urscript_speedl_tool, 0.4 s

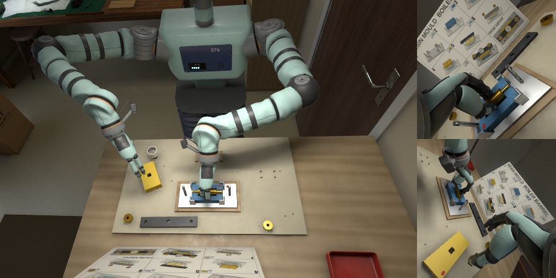R -265 654 394, 0 100 0, 47 0 -88, 64, tips 13 1 104, 20 77 105, 6 78 105. L -55 743 338, 1 100 0, 4 0 100, 12, tips 12 -27 104, 20 -52 105, 5 -52 104. Base. Camera 1683, -5 81 59, 100 7 0

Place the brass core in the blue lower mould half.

speedl(in_tool([0.004, -0.005, 0.018, 0.00, 0.01, -0.34]), a=5) # right
rq_move(34) # right
set_thumb([0.000, -0.008, 0.000]) # right
set_index([0.000, 0.006, 0.001]) # right
set_middle([0.000, 0.006, 0.000]) # right
speedl(in_tool([0.001, -0.001, 0.001, 0.00, 0.00, 0.00]), a=5) # left
rq_move(220) # left
set_thumb([-0.003, 0.051, 0.020]) # left
set_index([0.004, -0.030, 0.010]) # left
set_middle([0.003, -0.024, 0.010]) # left
set_base([0.000, 0.000, 0.000])
